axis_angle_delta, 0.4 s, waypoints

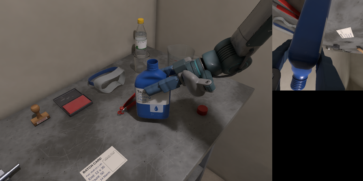R 659 -88 167, 67 54 -51, -61 79 5, 63. Camera 357 268 548, 55 -54 -63, -72 -70 -3

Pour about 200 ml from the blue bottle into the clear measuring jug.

position: -0.1 -0.1 -0.5; rotation: 0.02 -0.94 -0.35 0.2; gripper: 5.4
